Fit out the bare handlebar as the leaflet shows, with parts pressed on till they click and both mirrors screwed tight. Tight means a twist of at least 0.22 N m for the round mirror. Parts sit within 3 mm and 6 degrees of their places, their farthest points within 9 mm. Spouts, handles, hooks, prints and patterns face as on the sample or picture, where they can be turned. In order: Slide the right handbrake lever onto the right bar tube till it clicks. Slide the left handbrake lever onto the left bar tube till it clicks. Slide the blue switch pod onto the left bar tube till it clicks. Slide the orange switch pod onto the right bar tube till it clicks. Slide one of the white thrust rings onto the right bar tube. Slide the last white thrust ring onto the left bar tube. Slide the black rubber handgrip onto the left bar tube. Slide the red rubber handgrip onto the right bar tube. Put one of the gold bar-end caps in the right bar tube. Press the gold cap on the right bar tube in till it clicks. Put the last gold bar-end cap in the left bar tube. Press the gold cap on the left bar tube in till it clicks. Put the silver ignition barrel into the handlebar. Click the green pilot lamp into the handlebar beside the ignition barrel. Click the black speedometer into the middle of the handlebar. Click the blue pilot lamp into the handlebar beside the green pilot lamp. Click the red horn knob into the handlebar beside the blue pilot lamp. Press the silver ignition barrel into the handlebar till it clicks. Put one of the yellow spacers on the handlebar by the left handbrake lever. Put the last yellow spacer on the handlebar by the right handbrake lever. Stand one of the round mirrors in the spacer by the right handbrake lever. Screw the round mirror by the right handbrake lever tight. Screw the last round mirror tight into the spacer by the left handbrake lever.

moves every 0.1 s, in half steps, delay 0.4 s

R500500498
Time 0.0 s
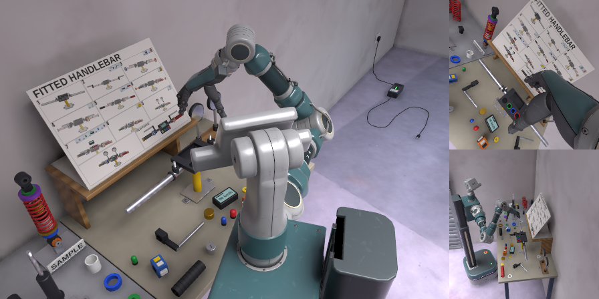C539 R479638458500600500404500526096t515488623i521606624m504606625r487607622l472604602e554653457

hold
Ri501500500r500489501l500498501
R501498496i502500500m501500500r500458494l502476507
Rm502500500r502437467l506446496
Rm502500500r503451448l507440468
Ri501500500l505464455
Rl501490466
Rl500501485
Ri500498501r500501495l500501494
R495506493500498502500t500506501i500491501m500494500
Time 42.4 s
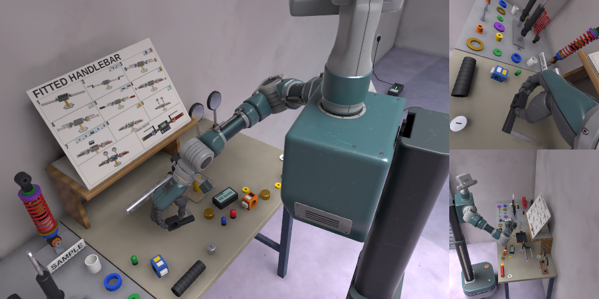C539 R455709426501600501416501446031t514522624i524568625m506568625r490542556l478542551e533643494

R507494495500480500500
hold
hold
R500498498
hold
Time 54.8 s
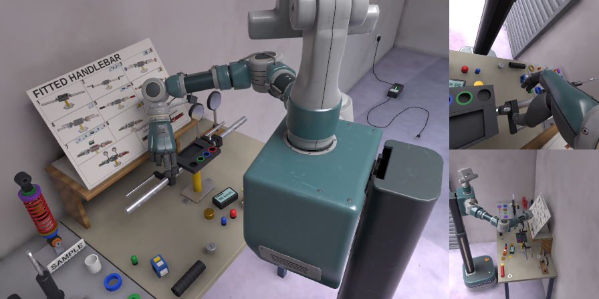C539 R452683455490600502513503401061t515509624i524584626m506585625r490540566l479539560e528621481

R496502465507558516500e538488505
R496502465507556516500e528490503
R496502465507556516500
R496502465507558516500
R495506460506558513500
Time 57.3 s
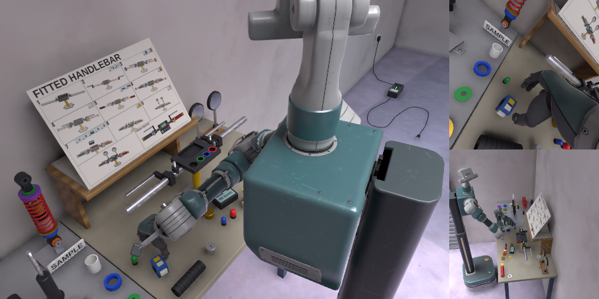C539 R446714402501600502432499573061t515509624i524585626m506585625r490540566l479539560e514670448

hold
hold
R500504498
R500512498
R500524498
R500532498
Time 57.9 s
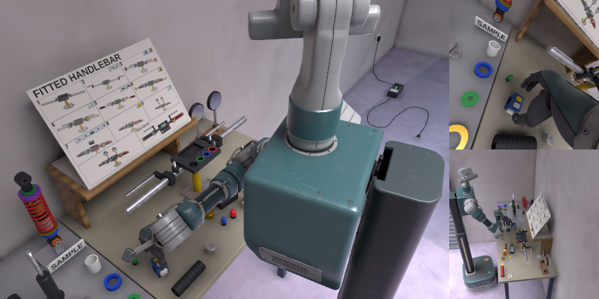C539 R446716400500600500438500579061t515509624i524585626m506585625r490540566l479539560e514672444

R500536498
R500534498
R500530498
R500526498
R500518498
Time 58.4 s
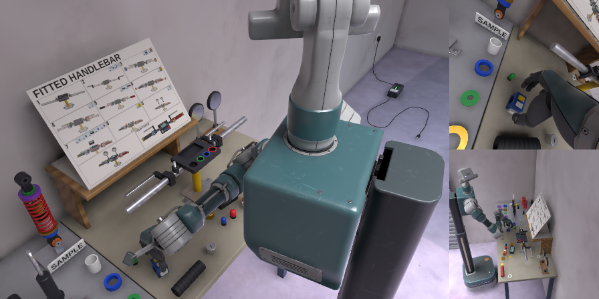C539 R446721400500600500438500579061t515509624i524585626m506585625r490540566l479539560e515674443

R500512498e496498501
hold
hold
hold
R500500498t500504500i500498500m500497500
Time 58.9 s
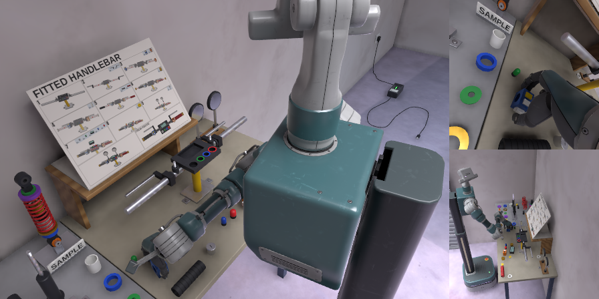C539 R446728400500600500438500579061t515509624i524585626m506585625r490540566l479539560e516675442

R500502498t500506500i500496500m500495500
Rt500506500i500496500
Rt500505500i500495500m500495500
Rt500504500i500495500m500495500
Rt500504500i500495500m500495500
Rt500502500i500499500m500499500
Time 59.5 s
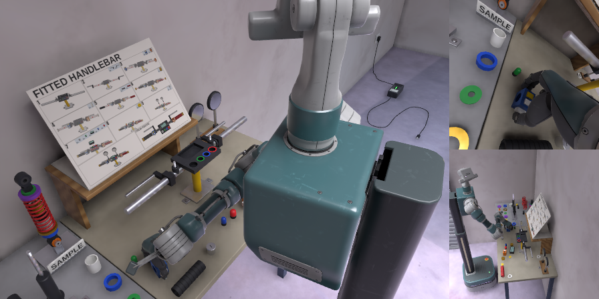C539 R445729400500600500438500579053t515513624i524582626m506581625r490540566l479539560e516675442

Rt500511499i500496499m500497499r500500498l500500498
Rt501519497i499493499m500493498r500500497
Rt501520496i499491498m500491497l501500497
Rt502520496i499489498m500489497r500500497
R501492496r500500497l501501497
R501480496
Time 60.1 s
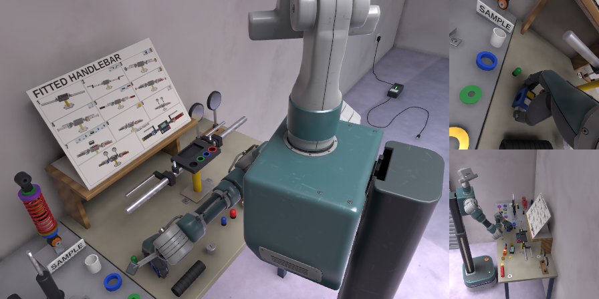C539 R445729400500600500438500579046t515516624i524578625m506578625r490540565l479539559e516675442

R500462498t501520496r500500497l500500498
R498448502502500498500l500500498
R481436503502496498500r499501497l500500498
R458430507502492498500e460470509
R430430516501486496500l500501499e447458513
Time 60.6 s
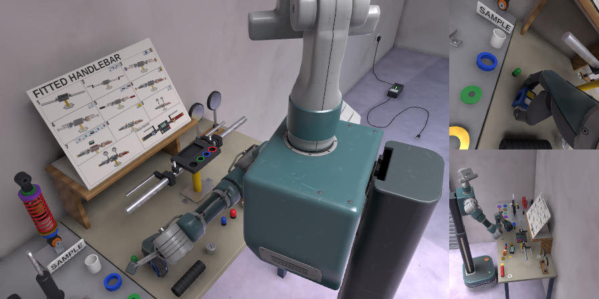C539 R445725400500600500438500579045t515517624i524577625m506577625r491540560l479540554e516674443

R408430526501482496500e443450514
R404432537500476498500r500501499l500501499e452448520
R414436545500474502500e466448528
R442448550499478504500
R467462549499484504500r500502499l500501499
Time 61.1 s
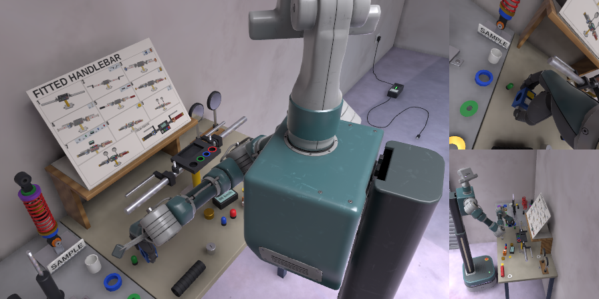C539 R435710403502600501433501574045t515517624i524577625m506577625r490541557l479541552e505666445

R490478533
R503490519500496502500
hold
R504500501
hold
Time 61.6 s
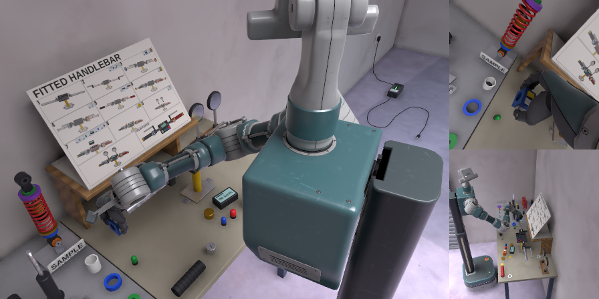C539 R419697415501600501421500561045t515517624i524577625m506577625r490543556l478542551e502657453

hold
R504500501t502529492i499485497m499485496
R506500503500500498500t503531491i499484497m499484496
R509498508
R514498513498500498500t503531491
R522500522
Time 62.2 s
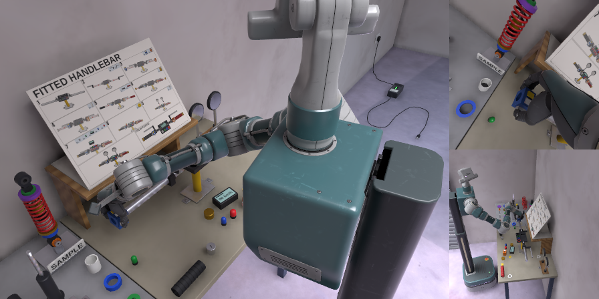C539 R419697417500600500420500560044t515517624i524577625m506577625r490543556l478542551e504657454

R528500534500500498500
R540498550
R549498564e562482550
R558498574e573476554
R557498576e578474551
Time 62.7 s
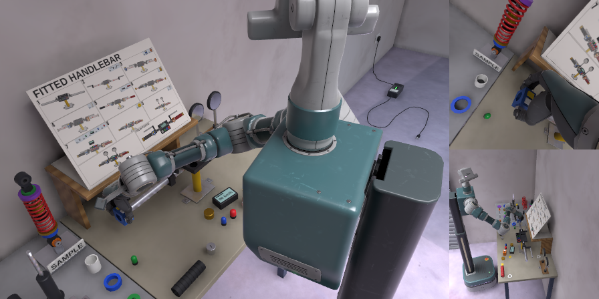C539 R424697422502600500420502560044t516518624i524577625m506577625r490543556l478542551e508656458

R556498573e580476543
R552500569e574472538
R541498554500496500500
R526498537500490500500
R511498518500480500500
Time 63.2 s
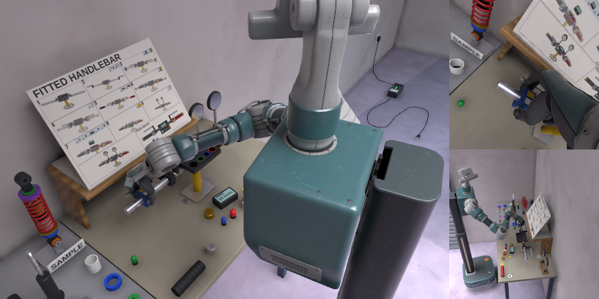C539 R439696442502600500420502560044t516518624i524577625m506577625r490543556l478542551e527651470

R502498502500470500500
R497498495500464500500t500532491
R495498493500464500500
R494498491500472502500t496532491i499484497m501487496
R494498491500480502500
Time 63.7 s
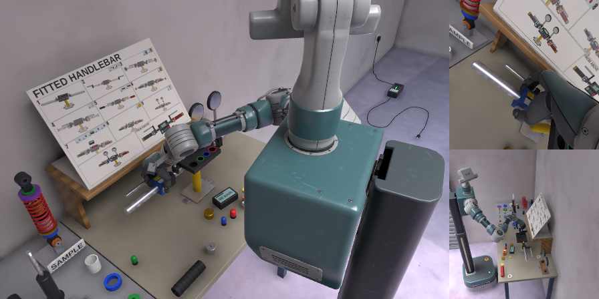C539 R444696449502600500413502549044t518517624i524577625m506575625r490543556l478542551e538645475

R495498493t494532491i498492499
R495498493500494500500
Rt492532491
hold
R497498495t491531490i500492498m502487495
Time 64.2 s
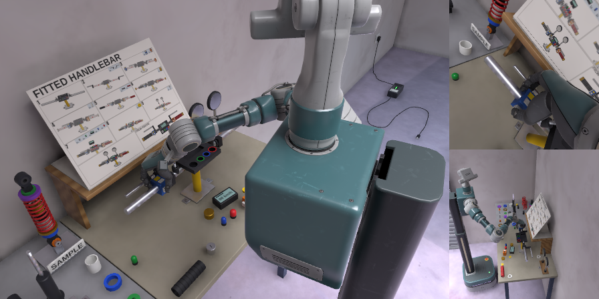C539 R444696448502600500405502531040t521518624i523571625m505574625r490543556l478542551e540643477

R500498500501498504500t490531490
R505500505503496505500
R512500514505498505500t489531491
R516500523
R520500534506500501500
R521502538506502499500t487530490m501485495
R519502538507504497500
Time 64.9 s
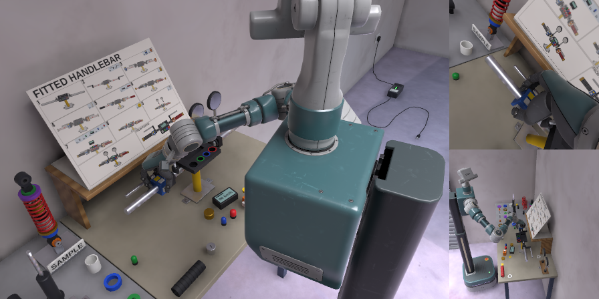C539 R444696449501600501405500530040t521519624i524572625m505575625r490543556l478542551e542643477

R519502542507504495500t495528491i497487497
R519502542
R517502538
R511502530
R506502521502504498500
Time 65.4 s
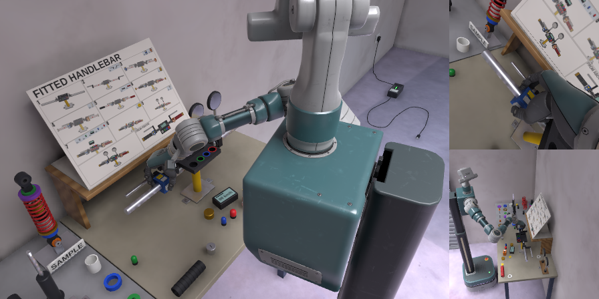C539 R446696451500600503405499531040t524521624i526574625m507577625r490543556l478542551e546641478

R498500510500502500500e492498501
R492498499500500500500e486500499
R489498492500500500500e484502499
R490496490500500502500
Rt493527492m500485496
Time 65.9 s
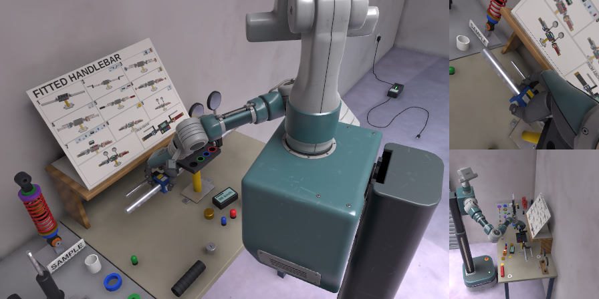C539 R447697452500600503405499530039t528523623i527575625m507578625r490543556l478542551e546641478

hold
R495496495
Ri498489498
Rt496522495i499492499m500490498
R497498495t499508499i500498500m500497500
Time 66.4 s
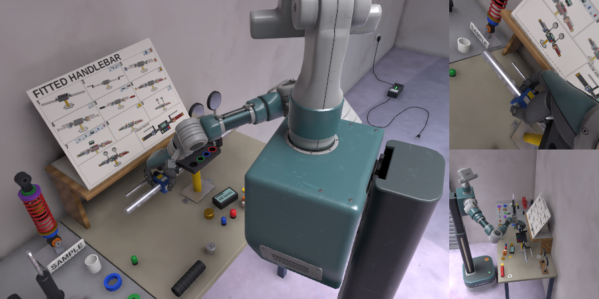C539 R446697451499600502405499530039t525521624i524573625m506576625r490543556l478542551e545641478

R499498496t501500500i500501500m501501500
R502498498500502500500t501500500i500502500m501502500
Rt500500499i500503500m501502500
R502488498t500499500i500503500m500502500
R503476496t499494500i500506500m500506500r500499501l500499501
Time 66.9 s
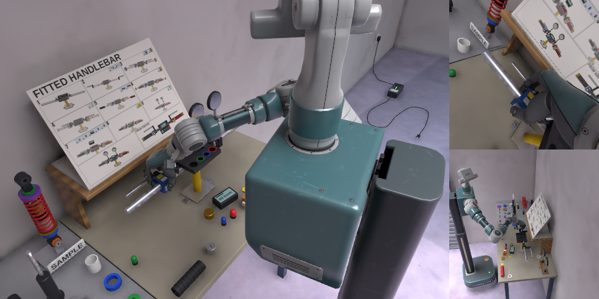C539 R446696451499600502405499530041t525518624i524572625m505576625r490543556l478542551e544641478

R503456496t494491500i500507500m500507500r500499502l501497503
R503444496t492494500i500506500m501504500r500498506l500499504
R501448496t493498500m501500500r500499504l501498504
R501464496r500499507l501499505
R501482496t498501500r500499505
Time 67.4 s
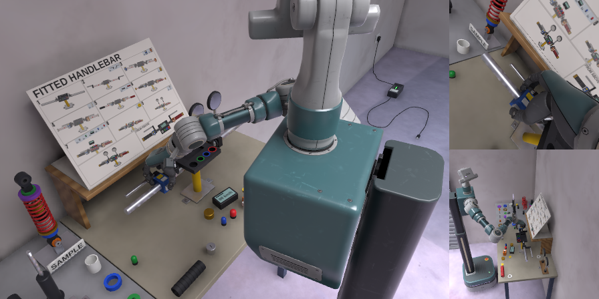C539 R446693451499600502405499531051t525514624i524578625m506581625r490543556l478541551e544640478

R500492498r500499503l500500503
Rr500500501
Rt499500500r500500501
R503500494500498500500t499498500i500502500m500502500
R505504485500492500500
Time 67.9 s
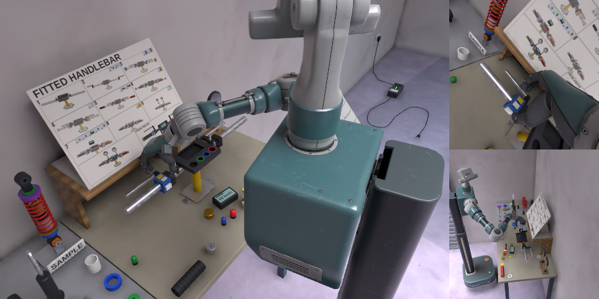C539 R446684451499600502405499531058t516510624i524583625m506583625r490540565l479539558e544637479

R505510470500486500500
R510520443500474500500
R515530417500460498500
R521538394500448498500
R522542382500442500500
R525546376500438500500e476522489
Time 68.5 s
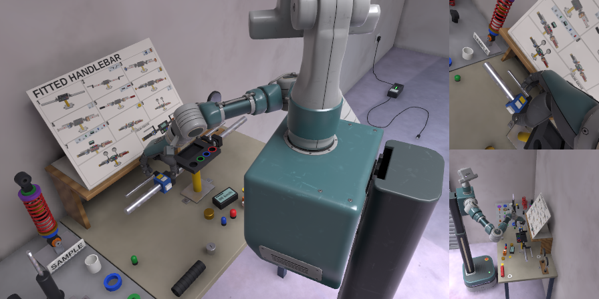C539 R447685447499600502403499524061t515509624i524585625m507585625r490540566l478539559e544638479

R525546376498438500500
R525544376498438498500
R522544378498440498500
R521540388500444500500
R520536404500452500500
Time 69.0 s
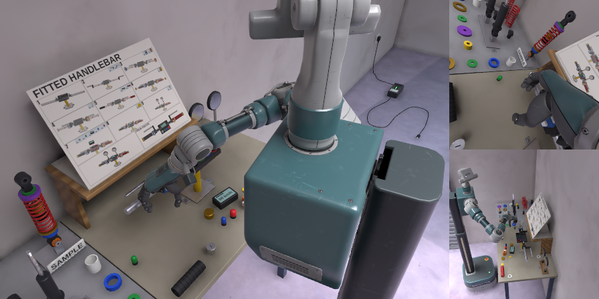C539 R452696419500600502403500476061t515509624i524585625m507585625r490540566l478539559e538644476

R515526432500466500500
R510516455498478500500
hold
R503502492
hold
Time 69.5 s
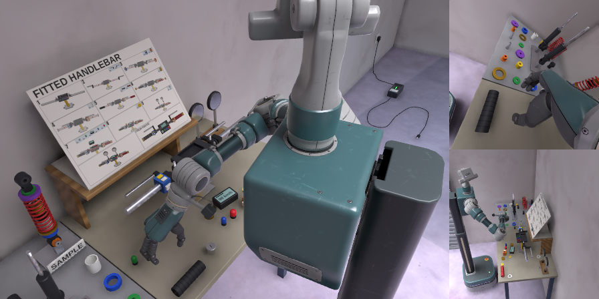C539 R457707390500600501427501432061t515509624i524585625m507585625r490540566l478539559e526652469

hold
B500498500
B499494500
R500498498 B497487500
B496479500
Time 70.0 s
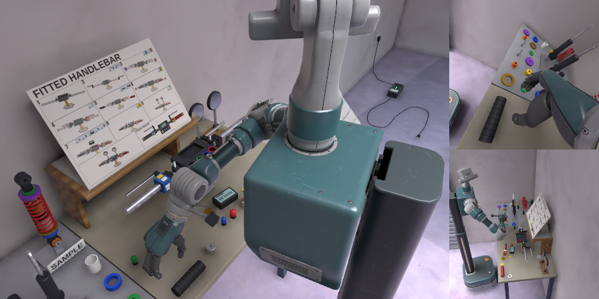C539 R457708388500600500430500429061t515509624i524585625m507585625r490540566l478539559e525652469

B495471500
B494465500
B493460500
B492456500
B491451500
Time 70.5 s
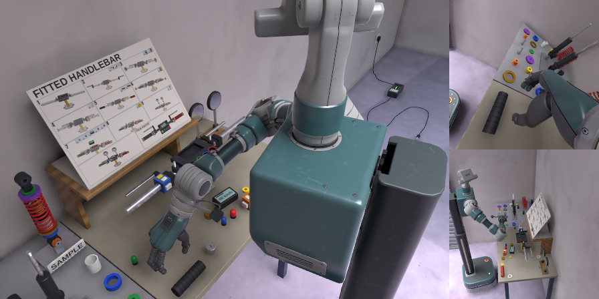C539 R462708394500600501430500429061t515509624i524585625m507585625r490540566l478539559e530652475

B490448500
B490445500
B490444500
B490443500
B489443500
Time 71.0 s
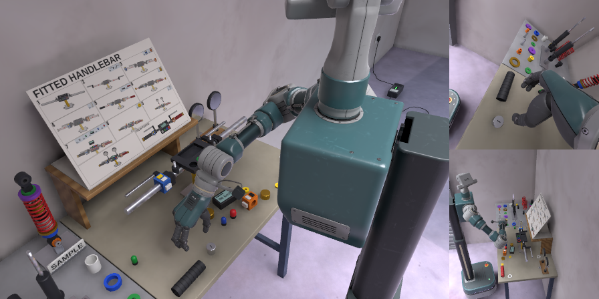C539 R476708413500600500430500429061t515509624i524585625m507585625r490540566l478539559e544652494

B490444500
B490446500
B491450500
B491454500
B493459500
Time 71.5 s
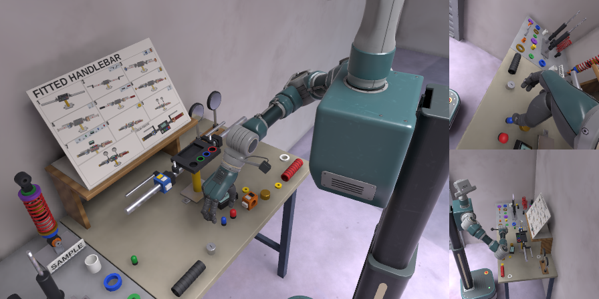C539 R494708437500600500430500429061t515509624i524585625m507585625r490540566l478539559e562652517

B493464500
B495470500
B495476500
B497484500
B498491500
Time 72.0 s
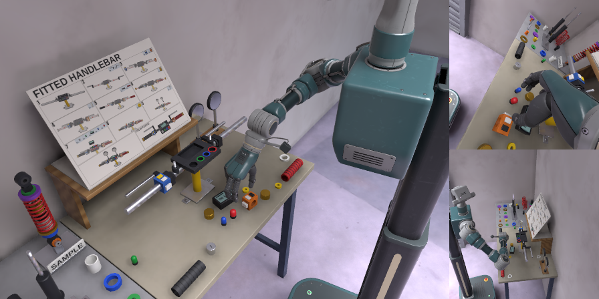C539 R508708456500600500430500429061t515509624i524585625m507585625r490540566l478539559e576652536

hold
hold
hold
hold
hold
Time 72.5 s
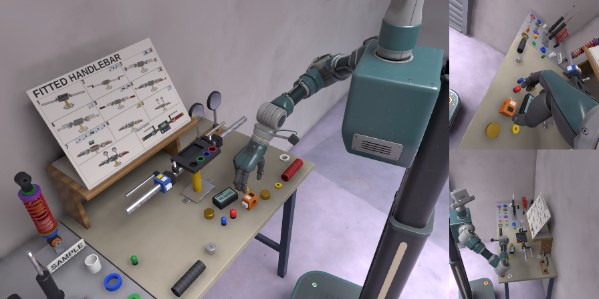C539 R513708462500600500430500429061t515509624i524585625m507585625r490540566l478539559e581653542

R502508498
R502518498
R502526498
R502530500
R502528500
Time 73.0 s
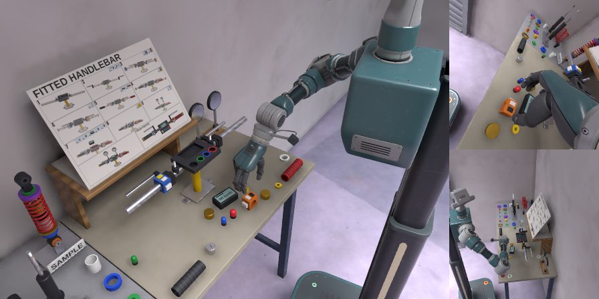C539 R513708462500600500430500429061t515509624i524585625m507585625r490540566l478539559e581653542

R502524500
hold
hold
R501500496
hold
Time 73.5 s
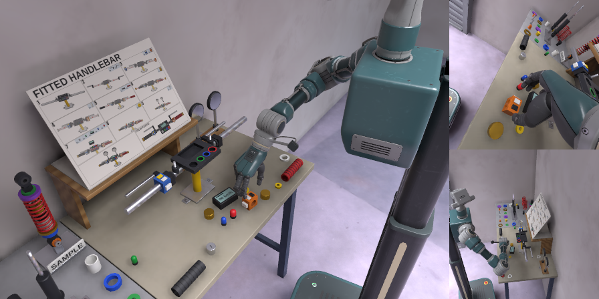C539 R513715462500600500430500429061t515509624i524585625m507585625r490540566l478539559e582655541

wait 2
R500506498
R500512498
R500524498
R500534498
R502538498
R500534498
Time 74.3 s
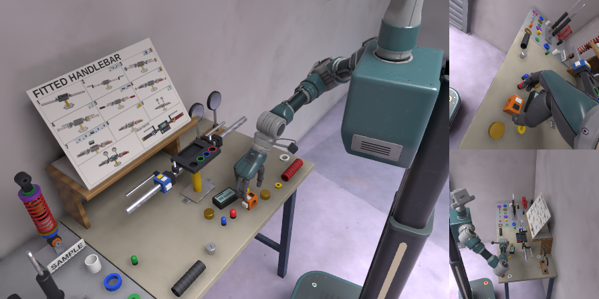C539 R513717462500600500430500429061t515509624i524585625m507585625r490540566l478539559e583656540

R501530496
R501526496
R500518498
R500512500
R500506498
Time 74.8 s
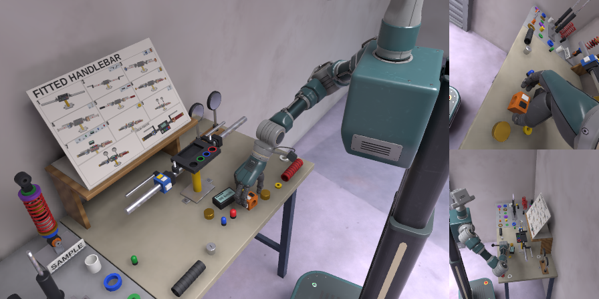C539 R513726462500600500430500429061t515509624i524585625m507585625r490540566l478539559e583659538

hold
hold
hold
R500500498500498500500t500506500i500494500m500495500
R501502496
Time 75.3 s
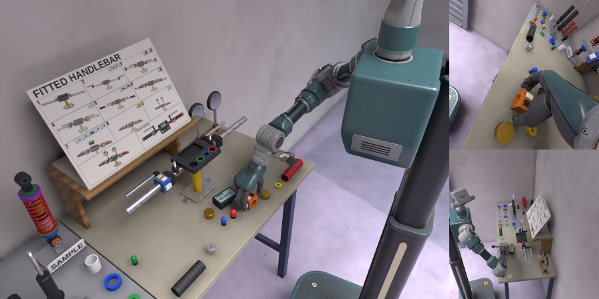C539 R513729462500600500430500429061t515509624i524585625m507585625r490540566l478539559e583660537

Rt500506500i500495500m500495500
Rt500504500i500495500m500495500
Rt500504500i500495500m500495500
Rt500499500i500496500m500498500
Rt500501500i500501500
Rt500509499i499498500m500496499r500500499
Rt501517498i499493499m500493498r500500497l501500498
